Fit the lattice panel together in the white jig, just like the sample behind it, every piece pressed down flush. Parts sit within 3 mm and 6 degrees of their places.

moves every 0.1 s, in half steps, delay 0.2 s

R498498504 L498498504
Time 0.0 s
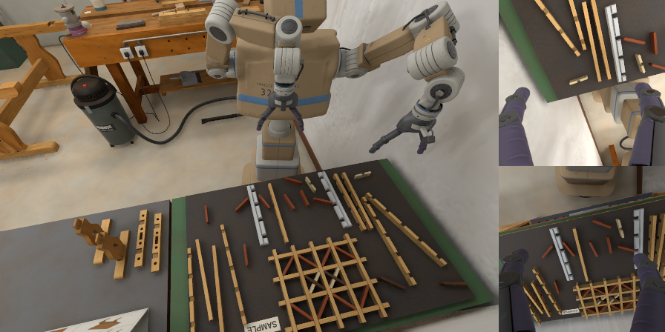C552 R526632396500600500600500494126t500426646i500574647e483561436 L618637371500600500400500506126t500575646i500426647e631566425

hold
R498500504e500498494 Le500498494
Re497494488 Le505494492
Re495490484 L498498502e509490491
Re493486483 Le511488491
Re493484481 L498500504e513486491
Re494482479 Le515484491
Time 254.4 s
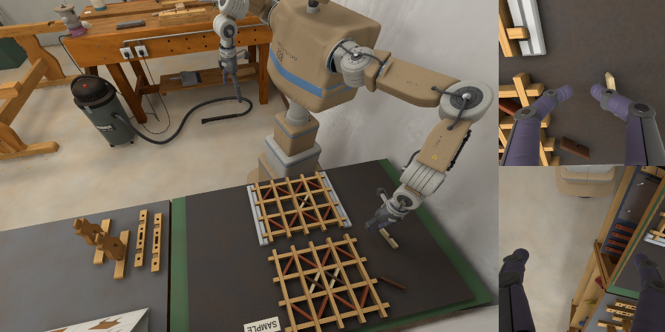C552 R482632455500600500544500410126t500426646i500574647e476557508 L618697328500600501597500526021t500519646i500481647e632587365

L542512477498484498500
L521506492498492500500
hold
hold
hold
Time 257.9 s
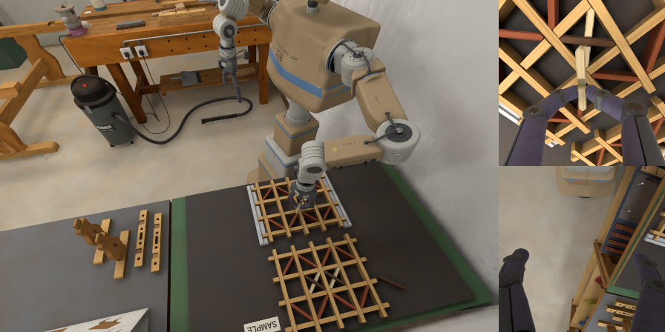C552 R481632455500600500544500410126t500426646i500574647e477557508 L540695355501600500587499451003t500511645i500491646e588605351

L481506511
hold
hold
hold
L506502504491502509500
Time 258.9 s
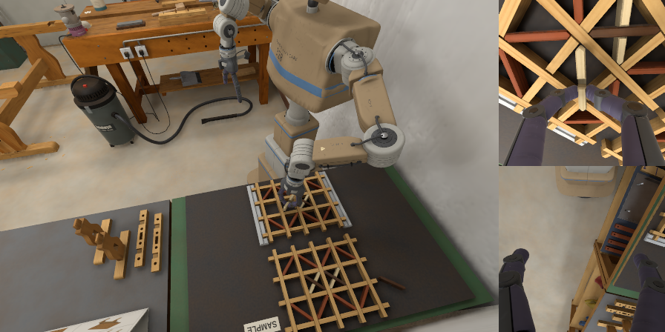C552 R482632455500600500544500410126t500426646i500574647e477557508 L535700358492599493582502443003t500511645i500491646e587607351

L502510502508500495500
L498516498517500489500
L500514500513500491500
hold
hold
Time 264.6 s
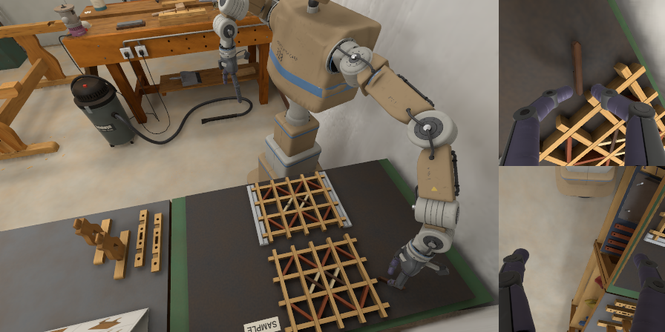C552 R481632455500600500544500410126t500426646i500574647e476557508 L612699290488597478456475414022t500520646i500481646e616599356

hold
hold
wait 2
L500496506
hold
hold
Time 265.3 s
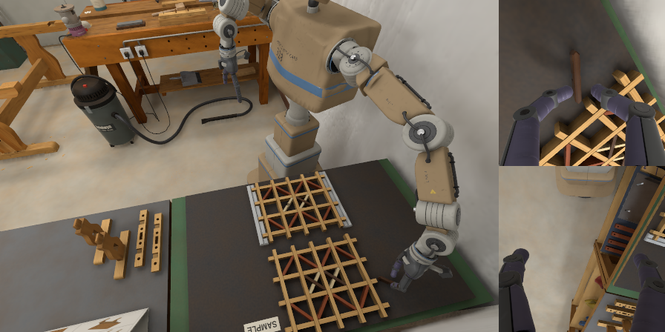C552 R482632455500600500544500410126t500426646i500574647e476557508 L613700288488597477457474414022t500519646i500481646e614601355

hold
L500520504t500495500i500504500
L500542504498502500500
L500534506t500495500
L500510506t500495500i500504500
L500496504500500500500t500495500i500504500
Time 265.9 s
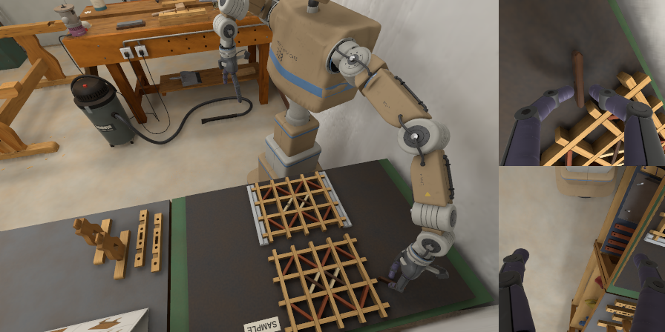C552 R481632455500600500544500410126t500426646i500574647e476557508 L613706289488597477456474414015t500515646i500484646e612606355

Lt500495500i500504500
Lt500499500i500500501
L500494504t500490495i500516493
L500486504t500479488i500532482
L500474504t500472482i500541471
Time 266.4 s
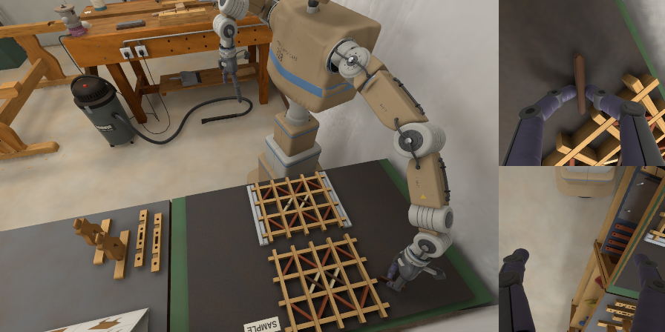C552 R481632455500600500544500410126t500426646i500574647e476557508 L613706289488597477456474414008t500511647i500486647e612607355

L500462504i500539472
L500454506i500540472
L491452513t500474484
L476458526502502498500
L454472547504502498500
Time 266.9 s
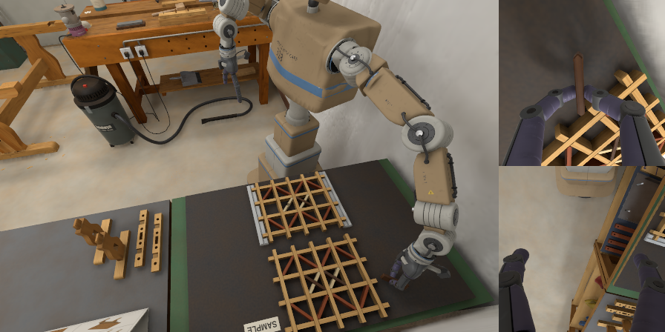C552 R482632455500600500544500410126t500426646i500574647e476557508 L613699289488597477456474414003t500508644i500488646e616599356

L435488565506502496500
L420496578506504496500
L413496581508504497500
L409496585508504497500
L409498585508504495500
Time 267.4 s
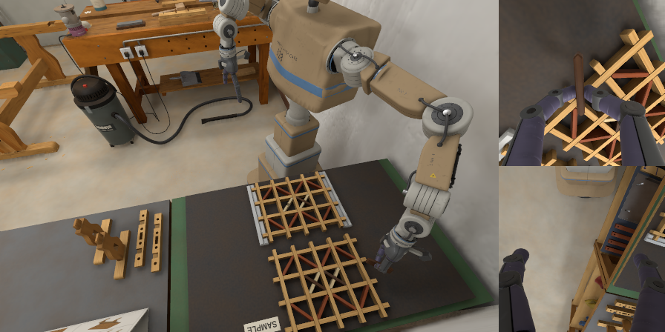C552 R481632455500600500544500410126t500426646i500574647e476557508 L598695304491598481453479414003t500508644i500488646e623592359

L409498585508504495500
L407498587510504497500
L411496585510504497500
L413496585508504497500
L411496585508504497500
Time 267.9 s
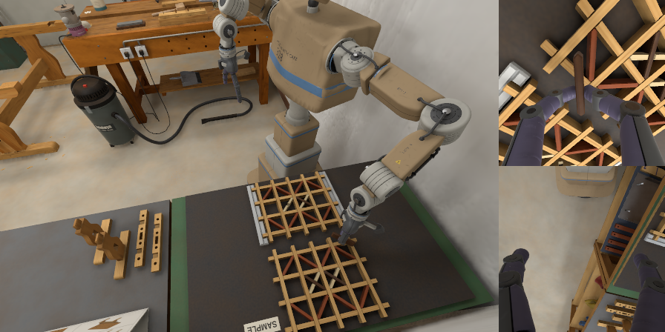C552 R481632455500600500544500410126t500426646i500574647e476557508 L573695326494599488450487415003t500508644i500488646e616595355

L409498587508504497500
L411498585508504495500e413524479
L411498585508504495500e405524484
L418502576508502497500e406526493
L426512574508502497500
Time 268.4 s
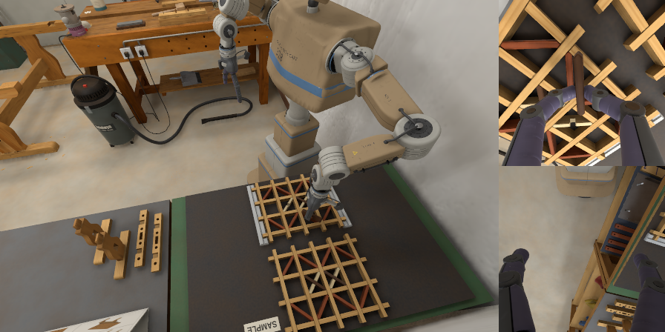C552 R482632455500600500544500410126t500426646i500574647e477557508 L552695346497600495446494416003t500508644i500488646e601601351

L448512552504502498500
L469510534502502498500
L487506517502502500500
Lt500475485i500540471
L500498504
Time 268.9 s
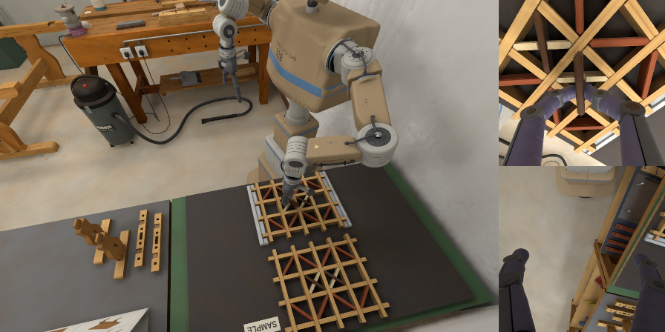C552 R481632455500600500544500410126t500426646i500574647e477557508 L535698362501600499444500417003t500508644i500488646e582607351

hold
L500496502
L500498498500498498500
L498502496
L500504496504500504500
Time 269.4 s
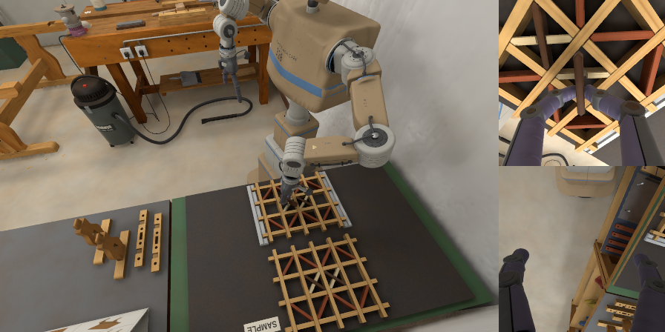C552 R482632455500600500544500410126t500426646i500574647e477557508 L535698362500600500444500417003t500508644i500488646e582608351

L504504498507500513500
L504506500507500511500
L504506502
L502504502
L504504500498500500500
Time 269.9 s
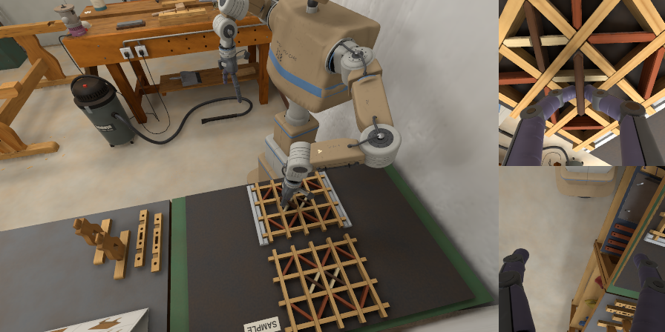C552 R482632455500600500544500410126t500426646i500574647e477557508 L535700361495600505445501417003t500508644i500488646e585608351

L502510502496500496500
L500512504493500491500
L500508504495500492500
hold
hold
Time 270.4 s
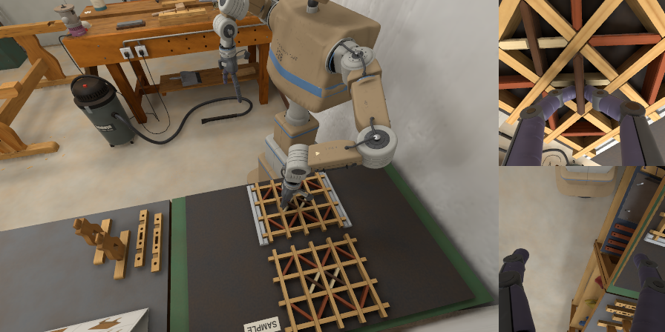C552 R482632455500600500544500410126t500426646i500574647e477557508 L535703361499600501445501417003t500508644i500489645e582609352

L500500502t500481490i500532480
L500498504t500493497i500512495
L500496504t500501500i500499500
L500494504500498500500t500503500i500498500
L502482504500486500500t500505500i500496500
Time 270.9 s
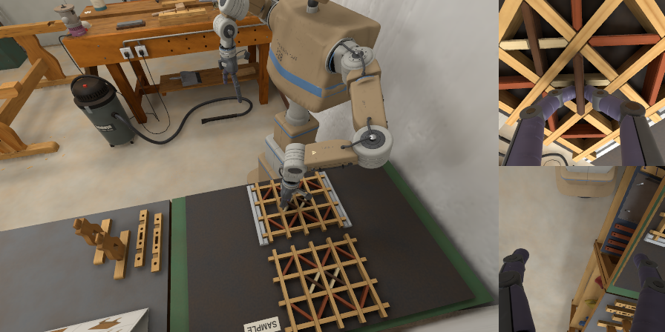C552 R482632455500600500544500410126t500426646i500574647e477557508 L535703361500600501445501417004t500508644i500488646e581609352

L502468502500470500500t500520501i500484500
L504466502498446500500t500519501i500483500e502482496
L504474502498426500500t500513501i500489501e500480496
L506486500500412498500i500496500
L506494500500406498500
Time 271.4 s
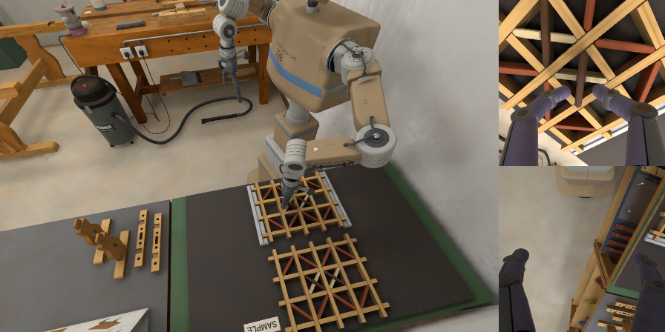C552 R481632455500600500544500410126t500426646i500574647e477557508 L535698361500600501464501407034t500526646i500475646e582607351

L506498500500408500500
L504498502500406500500
L504496502500408500500e494492500
L504496502500416500500
L504500502500436500500
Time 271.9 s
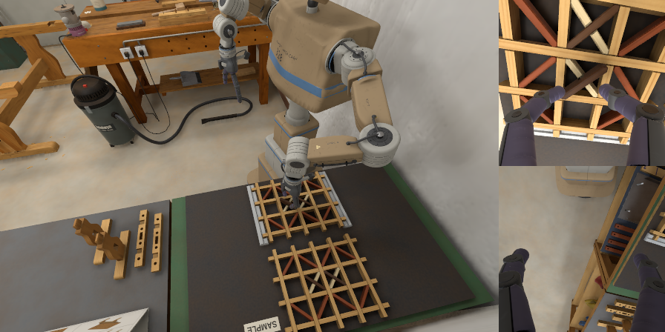C552 R482632455500600500544500410126t500426646i500574647e477557508 L536697361500600500553500415042t500529646i500471646e583606351

L504506502500458500500
L502510502500478500500
L502514502
L502520502
L502524502
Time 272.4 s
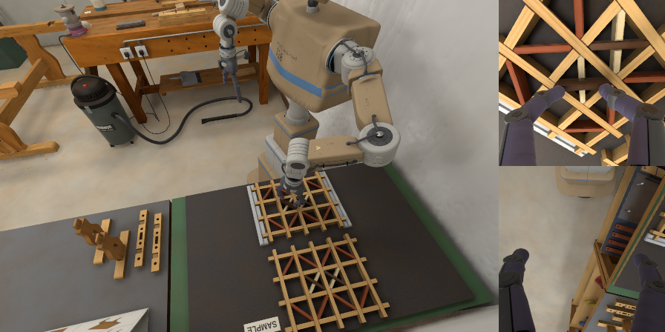C552 R482632455500600500544500410126t500426646i500574647e477557508 L537698361500600500583500445042t500529646i500471646e584606351

L502524502i500499501
L502524502
Li500499502
L502508502i500499502
L502486502
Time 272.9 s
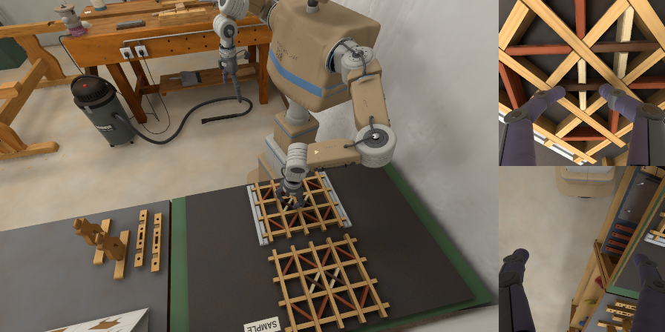C552 R482632455500600500544500410126t500426646i500574647e477557508 L537702360500600500584500445041t500529646i500471646e583608351

L504464502
L502464504
Li500501499
L500492504
hold
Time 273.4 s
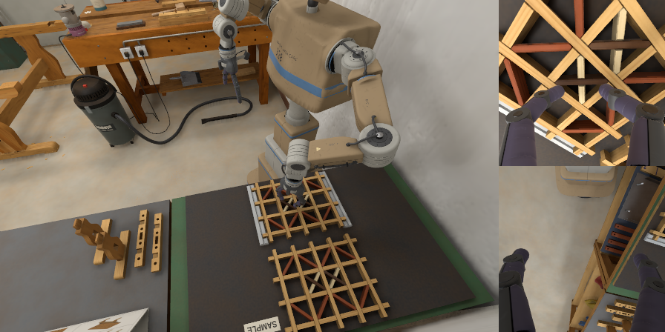C552 R481632455500600500544500410126t500426646i500574647e477557508 L537698360500600500584500445043t500529646i500470648e584606351

B500499500
B498491500
B496478500
B495469500
B496472500
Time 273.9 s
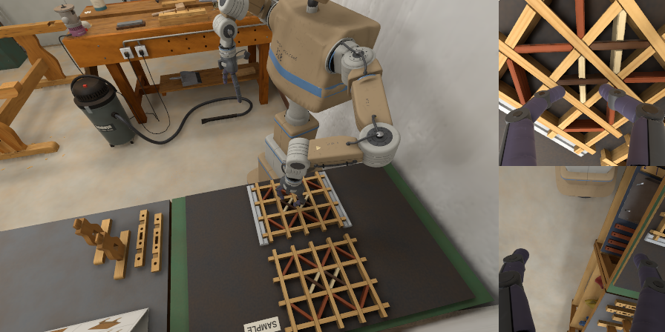C552 R481632456500600501544501410126t500426646i500574647e475557513 L536698362500600501583500445041t500529646i500471647e583606355

B497484500
hold
hold
hold
hold
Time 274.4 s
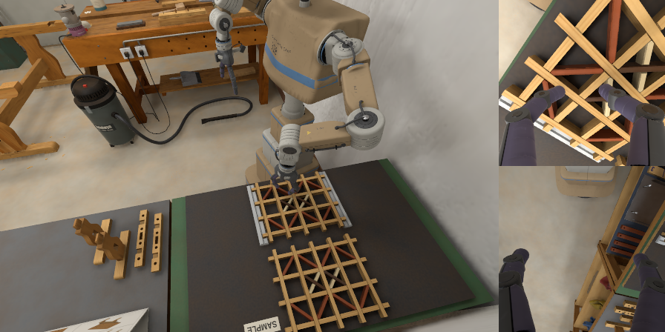C552 R478632468500600500544500410126t500426646i500574647e473557519 L533697373500600500583500445041t500529646i500471647e580606363

hold
hold
L502498502
hold
hold
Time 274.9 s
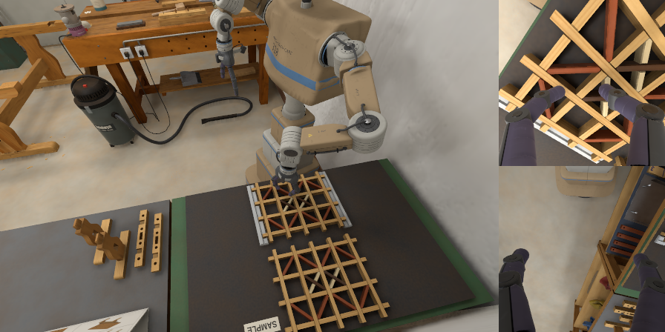C552 R478632467500600500544500410126t500426646i500574647e473557520 L533697372500600500583500445041t500529646i500471647e580606362

hold
L506490506500514500500
L511486509500530500500
L521490514500554500500
L529496518498574500500
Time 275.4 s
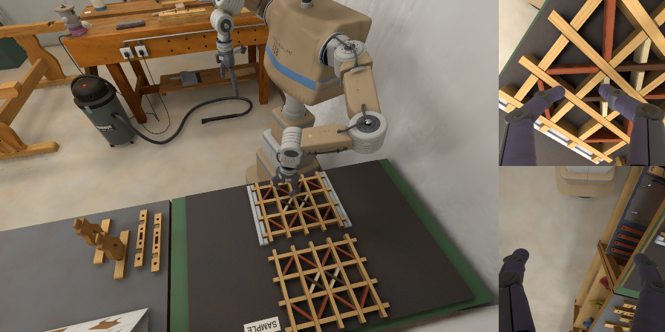C552 R478632467500600500544500410126t500426646i500574647e473557520 L534697372500600500579500439041t500529646i500471647e582606362

L534498521498588500500
L538496523500594500500
L540496523500594500500
L538498523500594500500
L536504523500592500500
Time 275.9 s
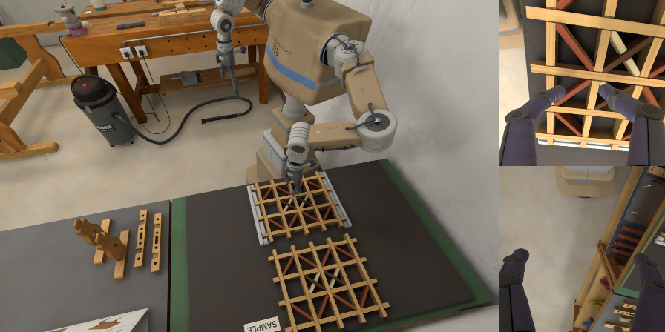C552 R478632466500600500544500410126t500426646i500574647e473557520 L542696377500600500519500402041t500529646i500471647e589604362

L532508521500586500500
L525512514498566500500
L515512509498544500500
L508506507500522500500
hold
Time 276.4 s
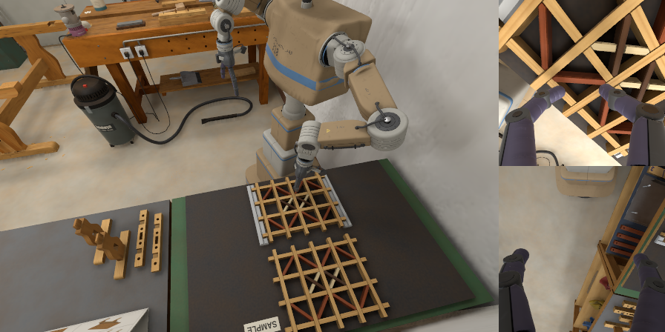C552 R478632466500600500544500410126t500426646i500574647e473557520 L550698381500600500453500412041t500529646i500471647e593605363

hold
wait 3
L502498500
hold
hold
hold
